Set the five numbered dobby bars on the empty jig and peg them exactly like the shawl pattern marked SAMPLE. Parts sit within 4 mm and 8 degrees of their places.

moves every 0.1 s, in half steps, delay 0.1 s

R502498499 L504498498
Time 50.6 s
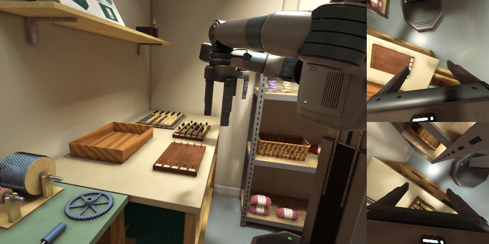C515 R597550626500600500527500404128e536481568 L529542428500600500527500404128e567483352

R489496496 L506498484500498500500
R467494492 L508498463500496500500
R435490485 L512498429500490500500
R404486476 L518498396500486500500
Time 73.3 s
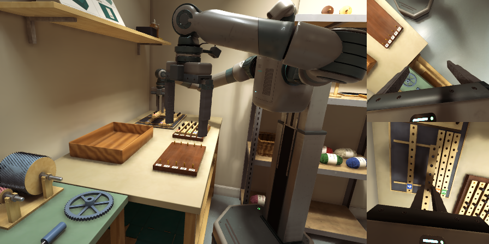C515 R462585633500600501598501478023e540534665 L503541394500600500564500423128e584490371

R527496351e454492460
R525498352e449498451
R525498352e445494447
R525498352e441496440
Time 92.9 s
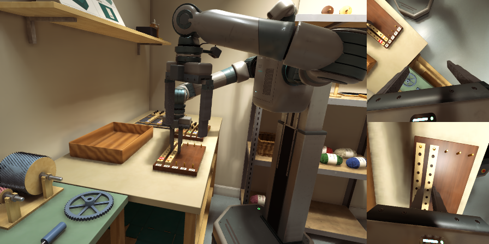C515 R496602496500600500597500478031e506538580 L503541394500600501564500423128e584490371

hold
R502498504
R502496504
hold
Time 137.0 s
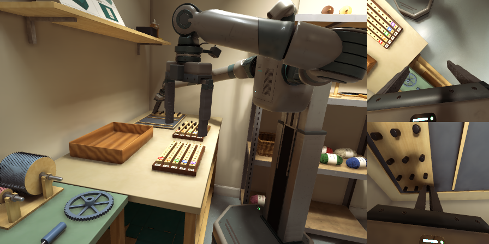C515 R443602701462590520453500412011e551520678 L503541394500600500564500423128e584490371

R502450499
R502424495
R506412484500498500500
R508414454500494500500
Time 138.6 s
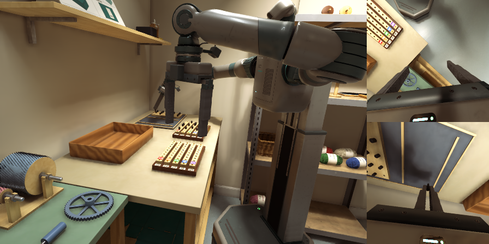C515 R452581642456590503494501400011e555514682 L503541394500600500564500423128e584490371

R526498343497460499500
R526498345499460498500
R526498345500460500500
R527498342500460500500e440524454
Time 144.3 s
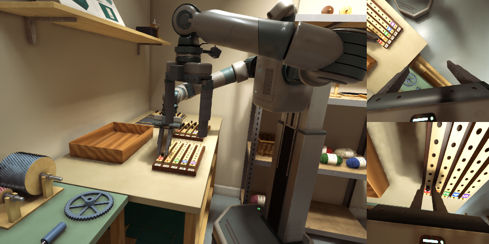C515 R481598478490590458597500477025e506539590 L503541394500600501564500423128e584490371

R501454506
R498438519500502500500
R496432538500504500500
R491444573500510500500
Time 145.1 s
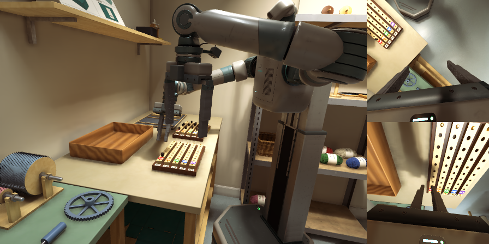C515 R479586492487590458596500470025e505532604 L503541394500600501564500423128e584490371

R479494648500534500500
R479496648500536500500
R480498650500536500500
R478498651500538500500
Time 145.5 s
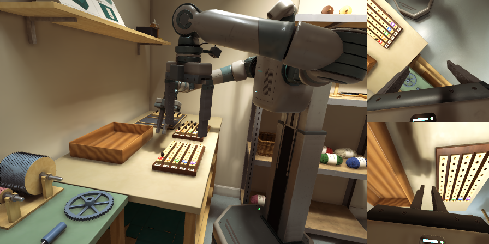C515 R475585515480590461589500454025e510532624 L503541394500600501564500423128e584490371

R476498652500538500500e553484608
R478500651502538499500
R478500651502538499500
R479498653500538500500
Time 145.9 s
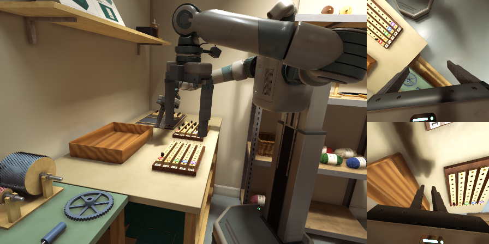C515 R471585539472590466578500437025e518530642 L503541394500600501564500423128e584490371

R479498653500538500500
R479498653500538500500
R479498653500538500500
R480498650500538500500e565470573
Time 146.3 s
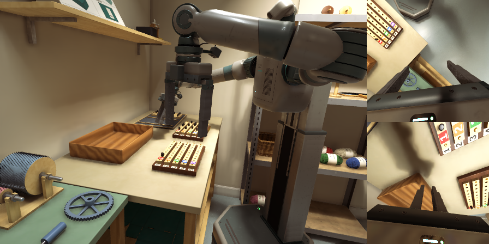C515 R467585563466590473563500422025e529527658 L503541394500600501564500423128e584490371

R481500652500538500500
R480498650500538500500
R481498652502536499500
R479498653502536499500
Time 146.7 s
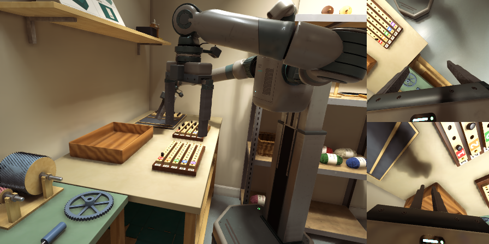C515 R463585587461590480545500411025e540522669 L503541394500600501564500423128e584490371

R481498652502536499500
R481498652500536500500
R481498652501536502500
R481498652501538502500
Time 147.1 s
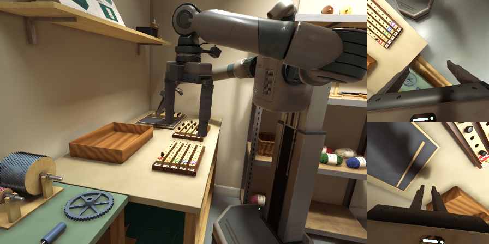C515 R459585611459590488527500404025e549518677 L503541394500600501564500423128e584490371

R481498652501538502500
R483498651500538500500
R483498653500536500500e529476519
R483496651500536500500
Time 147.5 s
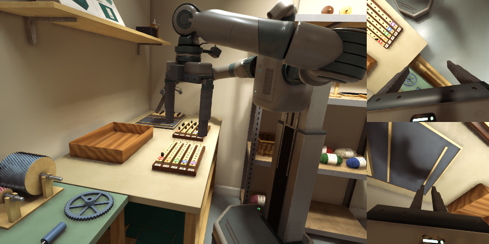C515 R455585635457590497506500400025e557515682 L503541394500600501564500423128e584490371

R483496651501536502500
R483498651503536501500
R483498651503538501500
R483500651502536499500
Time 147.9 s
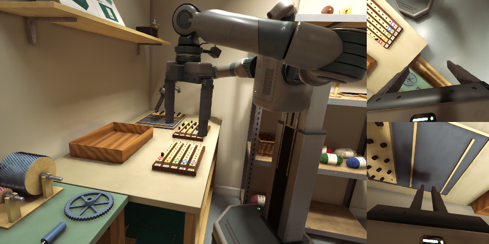C515 R452585659457590505486499401025e561511685 L503541394500600500564500423128e584490371

R484504650500536500500
R485512647500532500500
R486522645501530502500
R486532640503524501500
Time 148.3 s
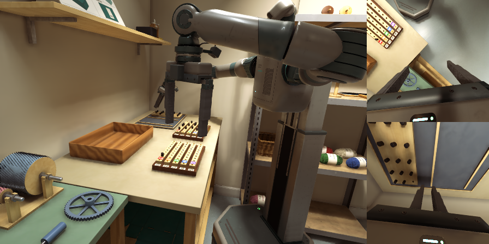C515 R449586683459590513467499405025e560512685 L503541394500600500564500423128e584490371

R485538630503522501500
R489536605503516501500e460522477
R492528580503512501500e465516479
R496516546
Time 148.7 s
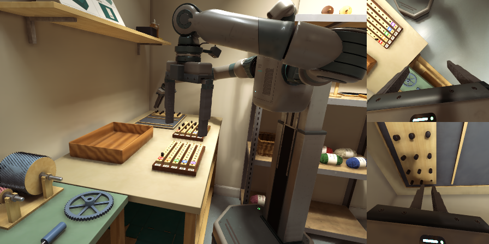C515 R446592705461590518456500410025e556515682 L503541394500600500564500423128e584490371

hold
R502500508
hold
hold
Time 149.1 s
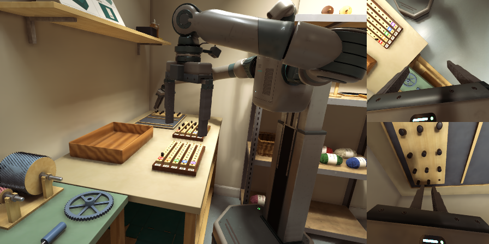C515 R445594711462590520453500411025e554516680 L503541394500600500564500423128e584490371

hold
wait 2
R503496496
R502496495
hold
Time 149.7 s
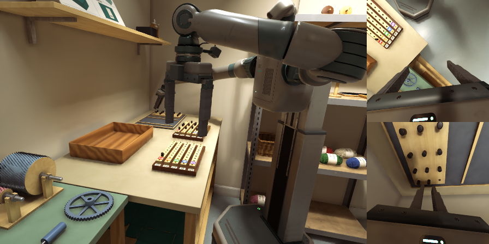C515 R445594711462590521453500412025e553516680 L503541394500600500564500423128e584490371

hold
hold
R502514499
R502530499
R504542498
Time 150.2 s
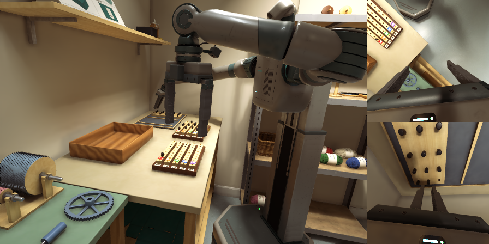C515 R445594710462590521453500412025e553516680 L503541394500600500564500423128e584490371

R503542496
R502528499
hold
hold
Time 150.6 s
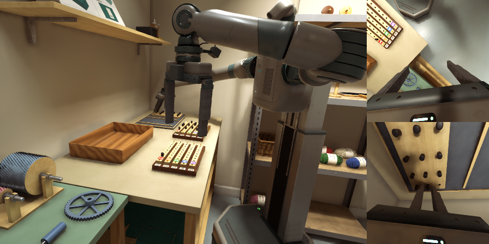C515 R445601710462590520453500412025e552519679 L503541394500600500564500423128e584490371

R502498499500500500483
hold
hold
hold
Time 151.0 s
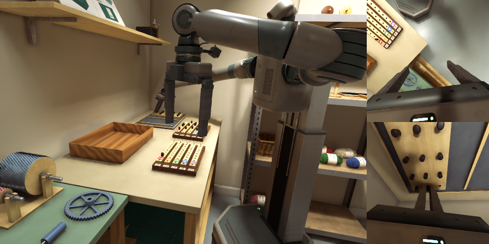C515 R445602710462590520453500412011e552520679 L503541394500600500564500423128e584490371

hold
R501496497500500500496
hold
R502498499500500500504
R504498498
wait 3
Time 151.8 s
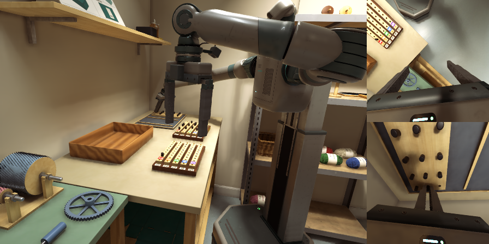C515 R445602710462590520453500412011e552520679 L503541394500600500564500423128e584490371

hold
R502476499
R502452499
R502426495
R505414487
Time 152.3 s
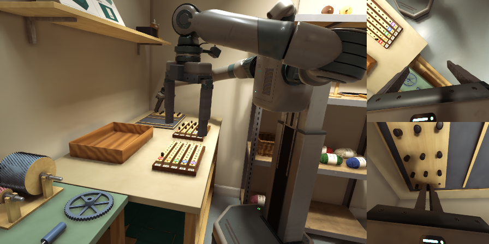C515 R445598710462590520453500411011e553519679 L503541394500600500564500423128e584490371

R509416460500494500500
R512426429500490500500
R519442397500484500500
R523456373498478501500
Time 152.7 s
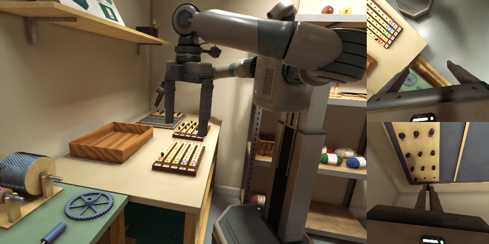C515 R446586703461590520456501410011e556514682 L503541394500600500564500423128e584490371

R525468361498474501500
R525478352498470501500
R526488349497466499500e510486506
R527494346499462498500e504492503
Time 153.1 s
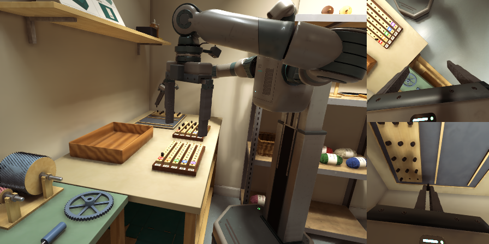C515 R450581682458590514469500405011e562510686 L503541394500600500564500423128e584490371

R528498348499460498500
R527500346499460498500
R527498346497460499500
R527498346497460499500
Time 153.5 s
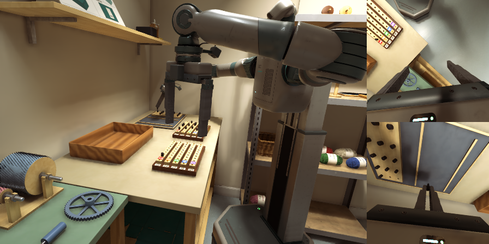C515 R454581658457590505490501401011e562509686 L503541394500600500564500423128e584490371

R526498349498460501500
R526498349500460500500
R528498348500460500500
R528498348500460500500
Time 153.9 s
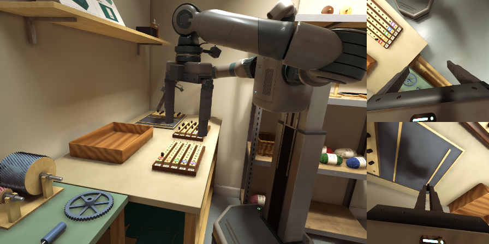C515 R458581634457590495512500401011e559512684 L503541394500600500564500423128e584490371

R529498350498460501500
R529498350498460501500e444522463
R529498350499460498500
R529498350499460498500
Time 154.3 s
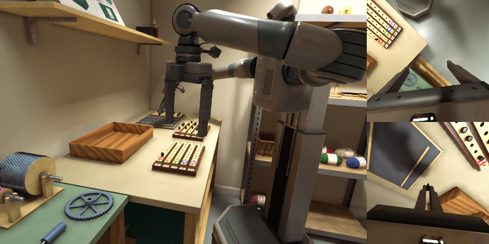C515 R463581610459590486533500406011e552516680 L503541394500600500564500423128e584490371

R529498350499460498500
R529500350500460500500
R531498349498460501500
R532498351498460501500e425524430
